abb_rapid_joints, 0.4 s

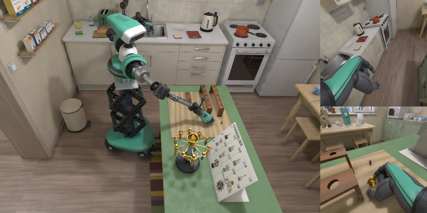R joints 84 68 -118 73 27 -22 138, 582 -530 24, 50 28 -82, 47 -88 -1, 25, tips 15 20 124, 15 75 125, 6 44 75, -10 40 66, -21 38 59. L joints 122 113 -78 134 88 -90 54, 327 405 380, 13 -23 -97, -87 -50 0, 16, tips 15 -25 124, 15 -69 126, 6 -43 74, -10 -40 66, -22 -39 59. Torso joints 290. Base. Camera -218 -1558 1278, 24 69 -68, 95 -29 4
T_ROB_R: MoveAbsJ [83.8,68.3,-118.0,73.3,26.8,-21.7,138.5], vmax, fine, tool0;
T_ROB_R: g_MoveTo 24.6;
T_ROB_R: Set_thumb [15.1,19.8,124.5];
T_ROB_R: Set_index [14.9,74.7,125.3];
T_ROB_R: Set_middle [6.4,44.0,74.6];
T_ROB_R: Set_ring [-9.6,40.4,66.3];
T_ROB_R: Set_little [-21.4,38.5,59.0];
T_ROB_L: MoveAbsJ [121.6,113.4,-78.1,134.4,87.5,-89.9,54.2], vmax, fine, tool0;
T_ROB_L: g_MoveTo 15.9;
T_ROB_L: Set_thumb [15.5,-25.1,124.2];
T_ROB_L: Set_index [15.4,-69.0,125.7];
T_ROB_L: Set_middle [5.8,-43.1,74.4];
T_ROB_L: Set_ring [-10.0,-40.1,66.1];
T_ROB_L: Set_little [-21.6,-39.4,59.3];
Set_torso [289.7];
Set_base [0.0,0.0,0.0];

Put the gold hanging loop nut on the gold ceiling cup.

T_ROB_R: g_MoveTo 11.6;
T_ROB_R: Set_thumb [15.1,28.4,124.5];
T_ROB_R: Set_index [15.0,66.1,125.3];
T_ROB_R: Set_middle [6.4,44.0,74.7];
T_ROB_R: Set_ring [-9.6,40.3,65.5];
T_ROB_R: Set_little [-21.3,38.5,59.1];
T_ROB_L: g_MoveTo 16.2;
T_ROB_L: Set_thumb [15.2,-24.5,124.2];
T_ROB_L: Set_index [14.7,-68.9,125.2];
T_ROB_L: Set_middle [5.7,-43.2,74.6];
T_ROB_L: Set_ring [-10.1,-40.0,66.1];
T_ROB_L: Set_little [-21.5,-39.5,59.4];
